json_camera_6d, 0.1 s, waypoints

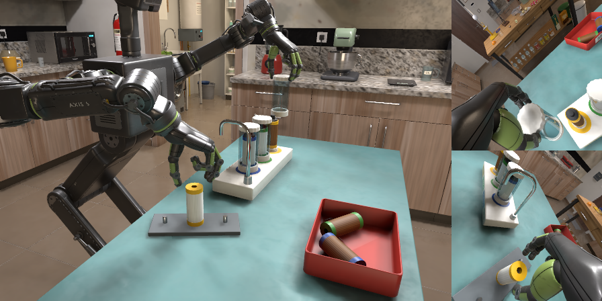R -69 58 727, -2 94 35, 90 -14 40, 54, tips 15 12 124, 24 82 126, 7 81 125, -10 40 66, -21 39 59. L 182 -242 1095, -2 94 35, -84 -20 50, 50, tips 16 -15 124, 24 -80 126, 7 -80 125, -10 -43 56, -22 -42 51. Base. Camera 432, 1 -94 -35
{"right": {"position": [-0.069, 0.058, 0.727], "rotation": [-0.425, -0.326, 0.844, 0.905, -0.136, 0.403], "gripper": 0.054, "thumb": [0.015, 0.012, 0.124], "index": [0.024, 0.082, 0.126], "middle": [0.007, 0.081, 0.125], "ring": [-0.010, 0.040, 0.066], "little": [-0.021, 0.039, 0.059]}, "left": {"position": [0.182, -0.242, 1.095], "rotation": [-0.536, 0.289, -0.793, -0.844, -0.201, 0.497], "gripper": 0.050, "thumb": [0.016, -0.015, 0.124], "index": [0.024, -0.080, 0.126], "middle": [0.007, -0.080, 0.125], "ring": [-0.010, -0.043, 0.056], "little": [-0.022, -0.042, 0.051]}, "base": [0.000, 0.000, 0.000]}

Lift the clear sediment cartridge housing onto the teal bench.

{"right": {"position": [-0.069, 0.059, 0.726], "rotation": [-0.418, -0.325, 0.848, 0.908, -0.134, 0.397], "gripper": 0.054, "thumb": [0.015, 0.012, 0.124], "index": [0.024, 0.082, 0.125], "middle": [0.006, 0.081, 0.125], "ring": [-0.010, 0.040, 0.066], "little": [-0.021, 0.039, 0.060]}, "left": {"position": [0.197, -0.221, 1.131], "rotation": [-0.766, 0.211, -0.607, -0.643, -0.276, 0.714], "gripper": 0.036, "thumb": [0.017, -0.037, 0.120], "index": [0.023, -0.068, 0.124], "middle": [0.006, -0.069, 0.123], "ring": [-0.010, -0.042, 0.056], "little": [-0.021, -0.040, 0.053]}, "base": [0.000, 0.000, 0.000]}
